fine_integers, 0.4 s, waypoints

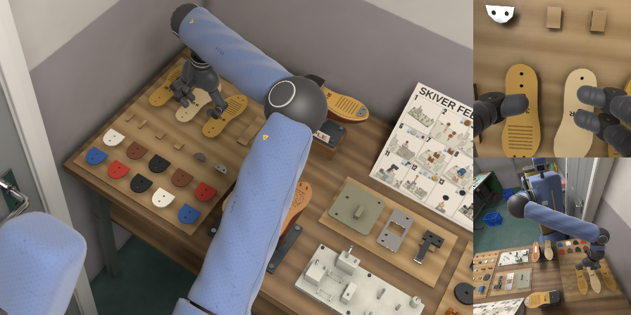R 909 -10 78, -1 0 -100, 28 96 0, 52, tips 0 -38 161, 15 36 163, -15 36 163. Base. Camera -167 -329 1384, 58 10 -81, 28 -96 8
90866,-960,7809,-4448,-30965,-14,5158,0,-3765,16137,1517,3647,16305,-1517,3640,16287,0,0,0

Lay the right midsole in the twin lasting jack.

95760,2556,5586,-4344,-31151,-13,5152,0,-3688,16109,1517,3636,16314,-1517,3676,16248,-3,-1,2
